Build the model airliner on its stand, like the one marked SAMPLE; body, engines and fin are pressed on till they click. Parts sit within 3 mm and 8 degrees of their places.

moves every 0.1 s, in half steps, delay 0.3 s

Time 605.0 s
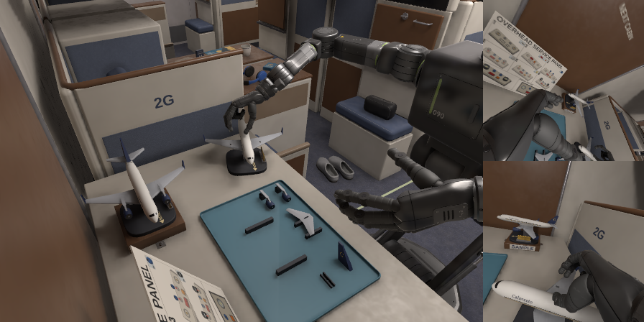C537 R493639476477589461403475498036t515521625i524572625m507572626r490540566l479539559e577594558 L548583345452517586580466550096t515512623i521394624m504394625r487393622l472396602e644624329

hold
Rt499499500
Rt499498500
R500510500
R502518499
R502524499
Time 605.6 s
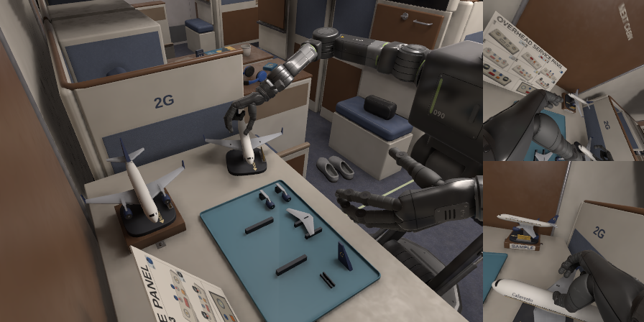C537 R493640476477589461403475498035t515522624i524572625m507572626r490540566l479539559e577595557 L548582345452517586580466550096t515512623i521394624m504394625r487393622l472396602e644624330

R500530500t499497501
R497532499
R497532497t497494501
Rt497493502
Rt497492502
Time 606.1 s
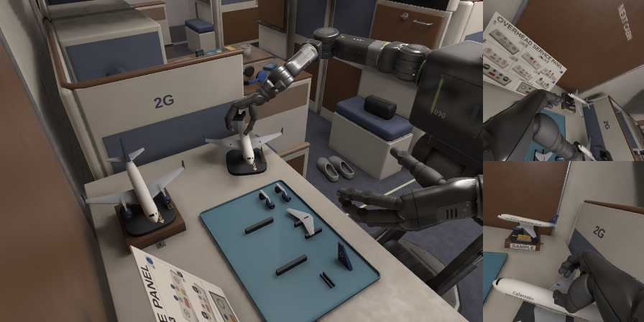C537 R493641477477589460403474498033t516525623i524572625m507572626r490540566l479539559e577595557 L549582345452516586580467550096t515512623i521394624m504394625r487393622l472396602e644624330

R495530498t497492502
R495518498t496491502e497494497
R497498497t496490502e500492500
R497478497e500490500
R499462498t497492501e503492503
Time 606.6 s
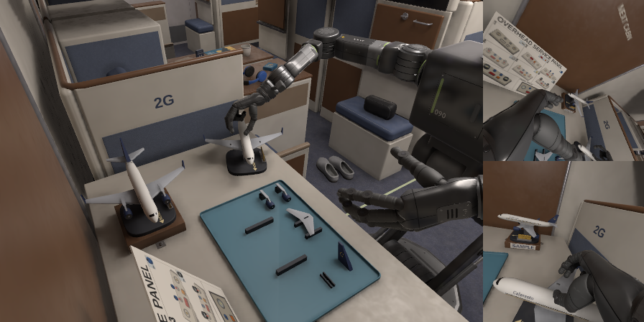C537 R493641477477589460403474498033t516525623i524572625m507572626r490540566l479539559e577595557 L549582345452516586580467550096t515512623i521394624m504394625r487393622l472396602e643624330

R503460501t501501499
Rt502505499
R504492500t502506499
hold
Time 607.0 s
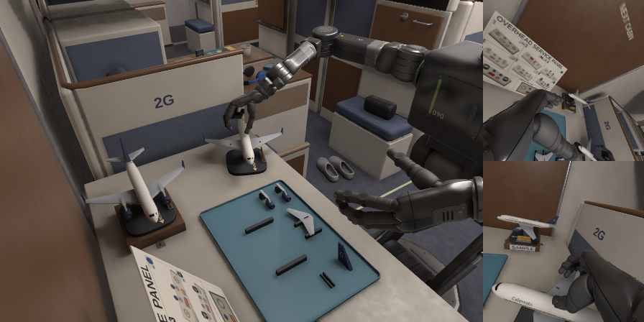C537 R492637476478589461403475498042t513515626i524572625m507572626r490540566l479539559e576593557 L548583345452517586579466550096t515512623i521394624m504394625r487393622l472396602e644624329

hold
hold
Rt508507500i497492500m497494499r500495503l501499495
Rt507509500i497490500m497484497r500500509
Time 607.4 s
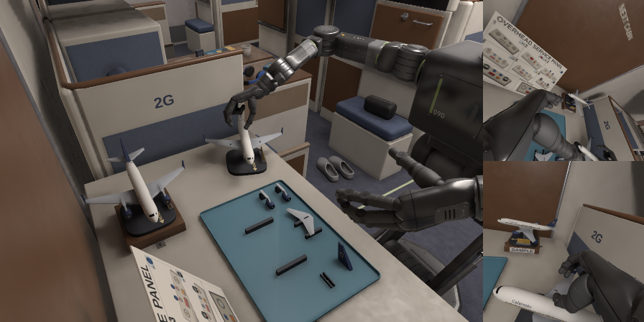C537 R493634476477589461403475498037t514521624i524572625m507572626r490540566l479539559e577592558 L548582345452517586580466550096t515512623i521394624m504394625r487393622l472396602e644624330

Rt506508500m499479491r499502511
Rm501480489r499503512
Rm501482487r500500509
Rm500484486r500499507
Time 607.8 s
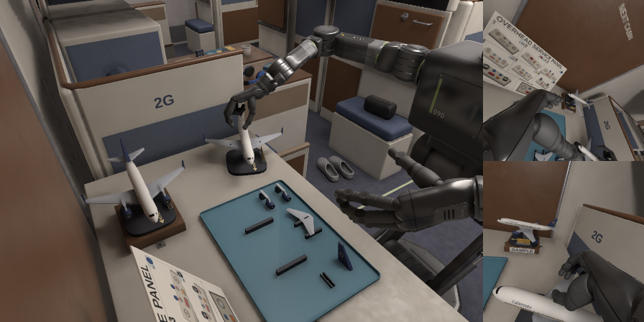C537 R493634476477589461403475498025t520526625i521566625m504566625r490537570l479538555e577592558 L548582345452517586580466550096t515512623i521394624m504394625r487393622l472396602e644624330

Rm500485485r500499507
Rm500487484r500499507
Rm501491485r500500507
Rm501495488r500500507
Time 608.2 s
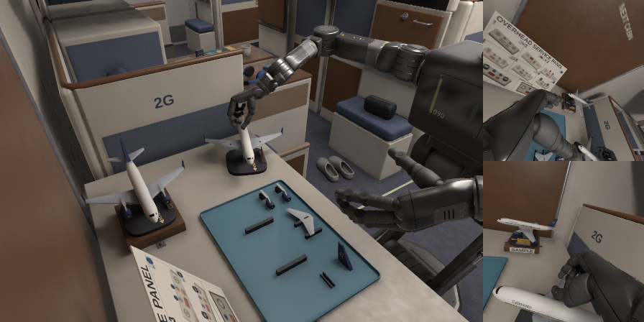C537 R493634476477589461403475498006t522530625i521562625m505540609r490539583l479538554e577592558 L548582345452517586580466550096t515512623i521394624m504394625r487393622l472396602e644624330

Rm500499491r500501507
Rm500501492r500501507
R505498496m500502493r500501507
R517498479509496500500m500502493r500502507
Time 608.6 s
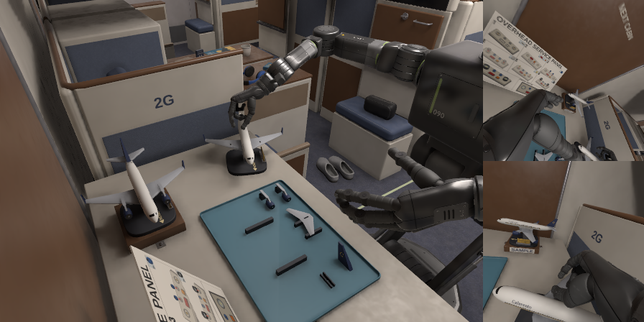C537 R493634476477589461403475498000t522531625i521562625m506527589r490539593l480538554e577592558 L548582345452517586580466550096t515512623i521394624m504394625r487393622l472396602e644624330

R531498457519490498500m500503494r500502507
R544498438528486498500m500503494r499503506
R552502426532484499500m500503494r499503506
R558506419534484498500m500504494r499503506e453478440
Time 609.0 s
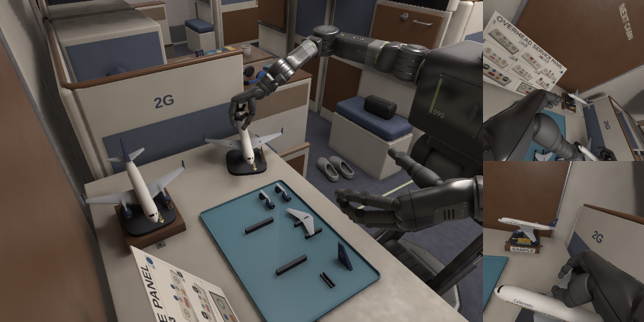C537 R494635475478590463403475496000t522530625i521562625m506529580r490540602l480538554e576592557 L548582345452517586580466550096t515512623i521394624m504394625r487393622l472396602e644624330

R559510418536482497500m500504495r500503506e451468426
R558514421536482497500m500504495r500504506e452474419
R557520422534484498500m500505495e454482413
R555538427533484496500m500505496e458492407
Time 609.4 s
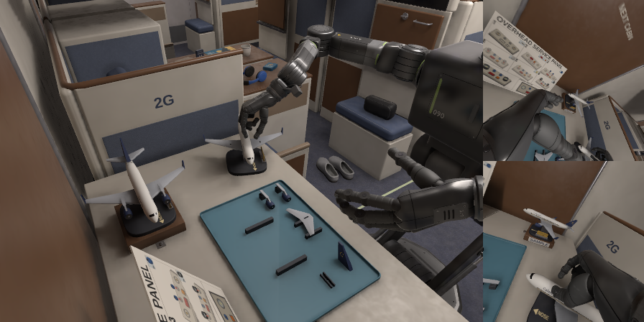C537 R504636461482597482404479480002t522530625i521562625m506533571r489544611l480538554e568589547 L548582345452517586580466550096t515512623i521394624m504394625r487393622l472396602e644624329

R550540431531486497500e464490402
R546548437528486498500m500501499
R543556445523488498500
R532546459519492498500
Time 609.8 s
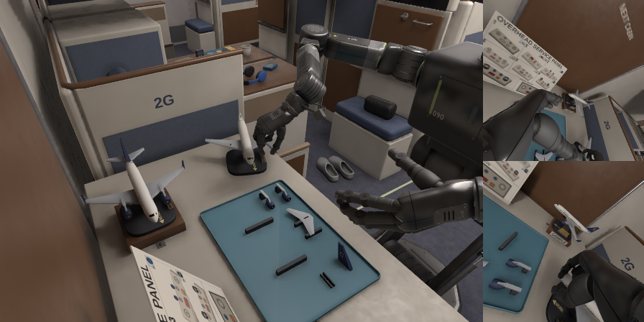C537 R516642445486599506407488464006t522530625i521562625m506539565r489548617l480538554e558585529 L548583345452517586580466550096t515512623i521394624m504394625r487393622l472396602e643625329

R523534472513494499500
R513518485506496499500
hold
hold
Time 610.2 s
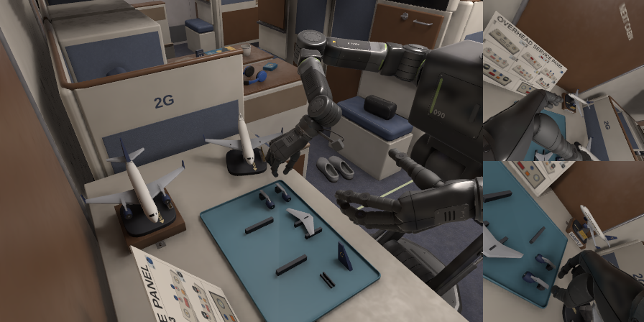C537 R525652433486596523411497455006t522530625i521562625m506540564r489548617l480538554e553586511 L548583345452516586580466550096t515512623i521394624m504394625r487393622l472396602e644624330

hold
hold
hold
R499498503
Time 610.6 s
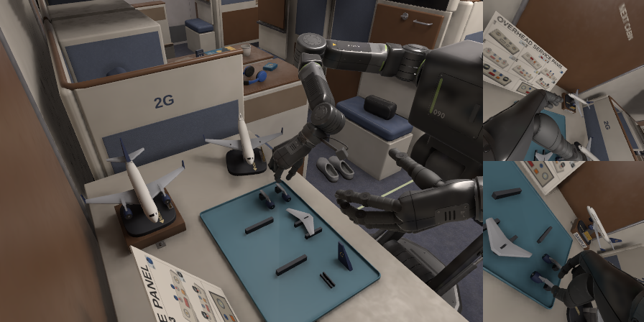C537 R526655431486596525411499454006t522530625i521562625m506540564r489548617l480538554e553586508 L548583345452516586580466550096t515512623i521394624m504394625r487393622l472396602e644624330

hold
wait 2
R505518491
R509536481
R508540483
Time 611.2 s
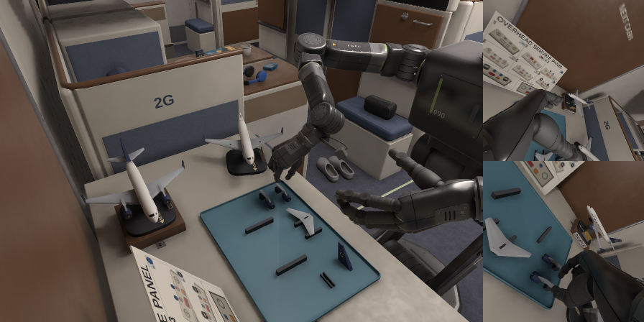C537 R526655431486596525411499454006t522530625i521562625m506540564r489548617l480538554e553586508 L548583345452516586580466550096t515512623i521394624m504394625r487393622l472396602e644624330

R504532494
R503526501
R503520501
R501510502
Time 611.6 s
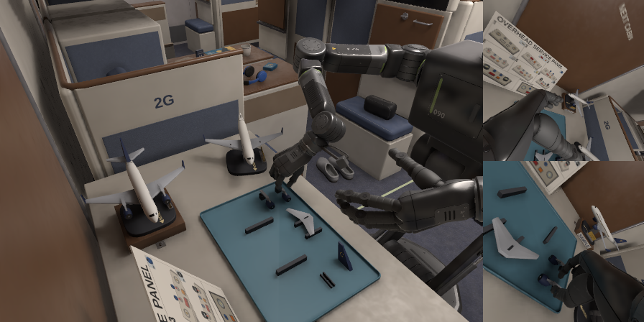C537 R527661428486596525411499454006t522530625i521562625m506540564r489548617l480538554e552590504 L548583345452516586580466550096t515512623i521394624m504394625r487393622l472396602e644624330

R501502502
hold
hold
Rt500506500i500496500
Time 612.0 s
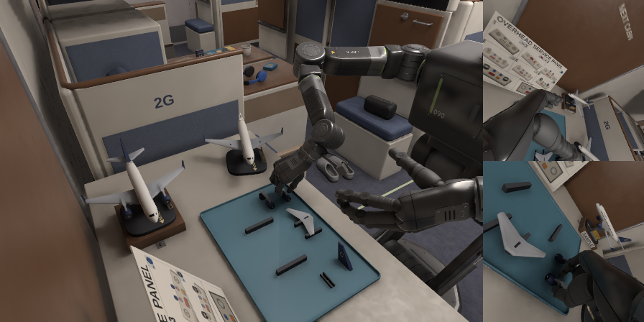C537 R527666428486596525411499454006t522530625i521562625m506540564r489548617l480538554e552592503 L548582345452516586580466550096t515512623i521394624m504394625r487393622l472396602e644624330

Rt500509500i500491497
Rt500509500i500491497
Rt500507499i500491496
Rt499510497i500491496
Rt499514496
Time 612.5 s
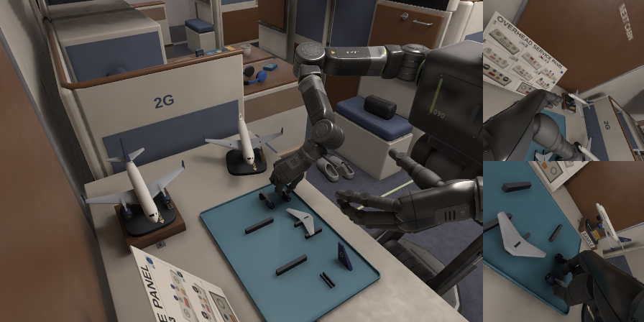C537 R527666428486596525411499454000t522535625i521558625m506540564r489548617l480538554e552593503 L548583345452516586580466550096t515512623i521394624m504394625r487393622l472396602e644624330

Rt501517494
Rt502518494
Rt502517494i499491496
Rt502516494
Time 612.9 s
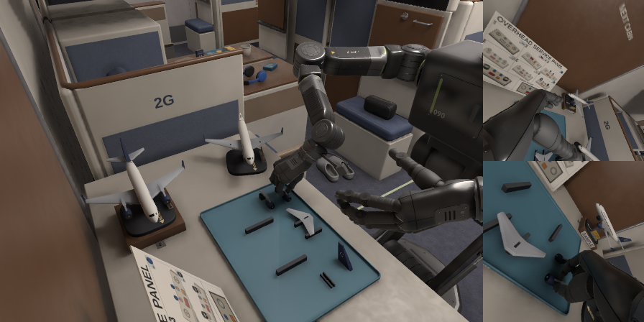C537 R527666428486596525411499454000t520537625i522557624m506540564r489548617l480538554e552592503 L548583345452516586580466550096t515512623i521394624m504394625r487393622l472396602e644624330

hold
hold
R501488502
R501476502
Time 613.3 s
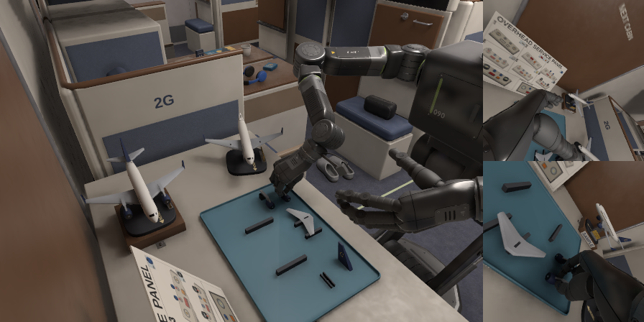C537 R527666428486596525411499454000t520543624i522560624m506540564r489548617l480538554e552592503 L548583345452516586580466550096t515512623i521394624m504394625r487393622l472396602e644624330

R498460505
R495450509
R489450514
R486458517
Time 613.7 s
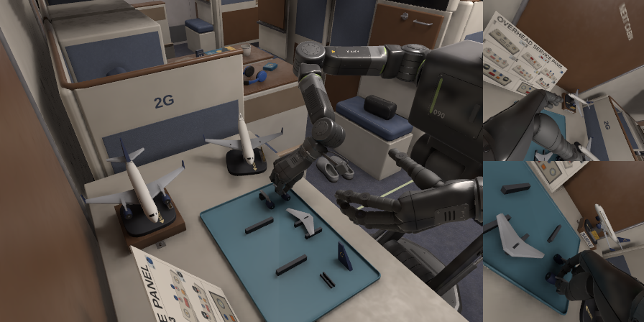C537 R527663428486596525411499454000t520544623i522560624m506540564r489548617l480538554e552591503 L548583345452516586580466550096t515512623i521394624m504394625r487393622l472396602e644624330

R491476513
hold
hold
hold
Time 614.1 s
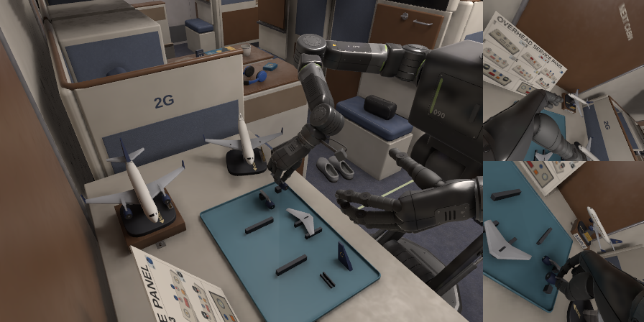C537 R525654430486596525411499454000t520544623i522560624m506540564r489548617l480538554e553586507 L548582345452516586580466550096t515512623i521394624m504394625r487393622l472396602e644624330

R490478511500504500500
R480458524498508501500
R470440536494512501500
R464434541493514499500
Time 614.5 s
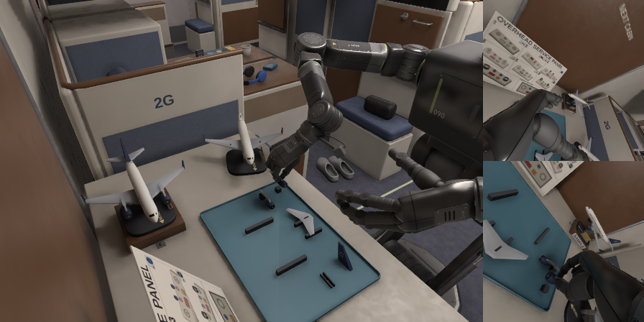C537 R524653431486596525411499454000t520544623i522560624m506540564r489548617l480538554e553586508 L548583345452516586580466550096t515512623i521394624m504394625r487393622l472396602e644624330

R455432547493516499500
R452438553491518500500
R446448560489522500500
R441460564490522498500
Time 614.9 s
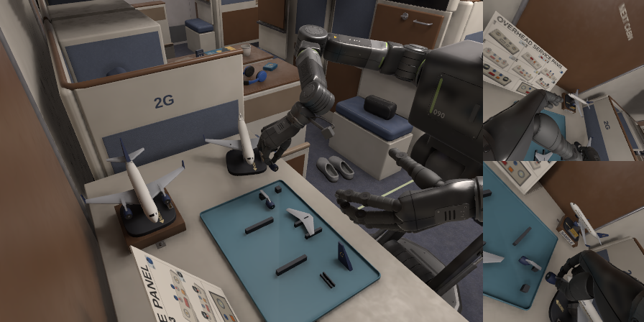C537 R517641438488597523407498462000t520544623i522560624m506540564r489548617l480538554e554582514 L548582345452516586580466550096t515512623i521394624m504394625r487393622l472396602e644624330

R438476568490524498500
R437490568489524500500
R438510568489524500500
R440526567489524500500
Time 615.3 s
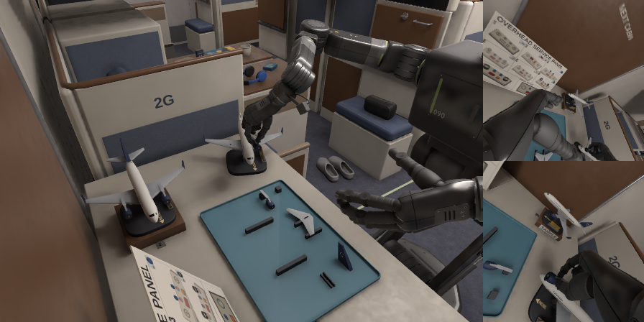C537 R505631451493598517403497477000t520544623i522560624m506540564r489548617l480538554e557579523 L548583345452516586580466550096t515512623i521394624m504394625r487393622l472396602e644624330

R448538559491520500500e502518514
R456544549491516500500e503516512
R466540537494514501500
R477530526496510502500
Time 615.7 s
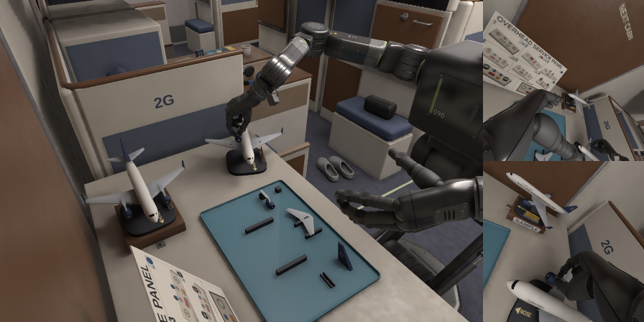C537 R491634465495599510400496495000t520544623i522560624m506540564r489548617l480538554e559583530 L548583345452517586580466550096t515512623i521394624m504394625r487393622l472396602e644624330

R489516514
R498502505
hold
hold
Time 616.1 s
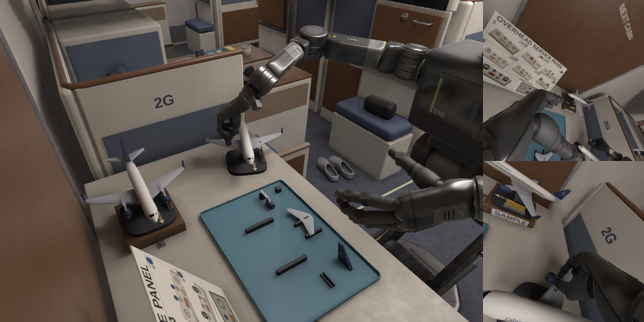C537 R485643472496600506400496504000t520544623i522560624m506540564r489548617l480538554e559586531 L548583345452517586580466550096t515512623i521394624m504394625r487393622l472396602e644624330

hold
hold
hold
R504496498
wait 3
R512512488497502499500
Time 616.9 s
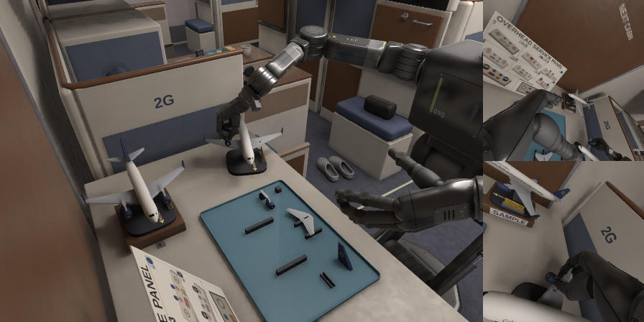C537 R484643472496600506400496504000t520544623i522560624m506540564r489548617l480538554e559586531 L548583345452517586580466550096t515512623i521394624m504394625r487393622l472396602e644624330

R519524478
R518526481499502498500
R509518491
R505510498
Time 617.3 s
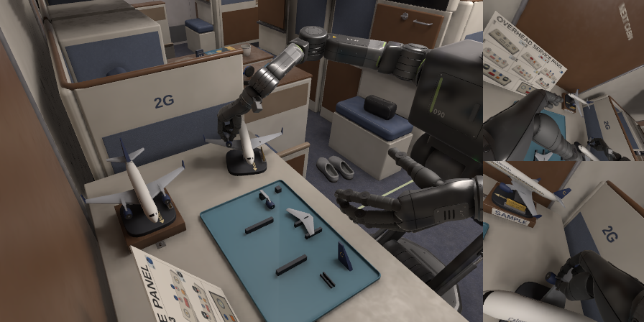C537 R486645470497600505400497505000t520544623i522560624m506540564r489548617l480538554e559587531 L548582345452517586580466550096t515512623i521394624m504394625r487393622l472396602e644624330

hold
hold
hold
R501498502
